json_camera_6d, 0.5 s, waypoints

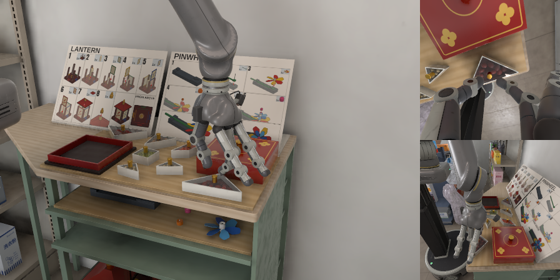R 12 55 916, 0 93 37, 72 26 -64, 26, tips 0 -25 176, 30 122 159, 0 23 178, -30 122 159. Camera 480, 0 -93 -37
{"arm": {"position": [0.012, 0.055, 0.916], "rotation": [0.690, -0.268, 0.672, 0.724, 0.260, -0.639], "gripper": 0.026, "thumb": [0.000, -0.025, 0.176], "index": [0.030, 0.122, 0.159], "middle": [0.000, 0.023, 0.178], "ring": [-0.030, 0.122, 0.159]}}

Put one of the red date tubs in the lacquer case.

{"arm": {"position": [0.012, 0.079, 0.926], "rotation": [0.683, -0.273, 0.677, 0.730, 0.256, -0.634], "gripper": 0.014, "thumb": [0.000, -0.019, 0.176], "index": [0.030, 0.125, 0.157], "middle": [0.000, 0.017, 0.178], "ring": [-0.030, 0.125, 0.157]}}
